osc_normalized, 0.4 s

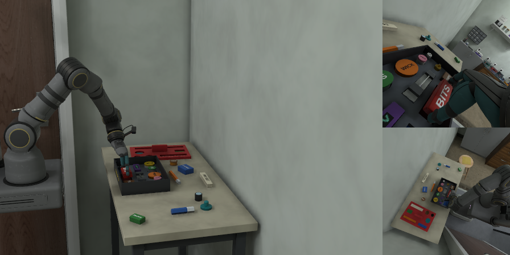R 409 76 47, 13 -8 -99, 0 -100 8, 51, tips 13 -3 105, 13 84 105, 6 38 53. Base. Camera 222 -1632 703, 24 93 -28, 97 -24 1

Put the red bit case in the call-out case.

[-0.001, 0.006, -0.034, 0.026, 0.000, -0.002, 0.11, 0.000, 0.000, 0.000, 0.000, 0.000, 0.000, 0.000, 0.000, 0.000, 0.000, 0.000, 0.000]
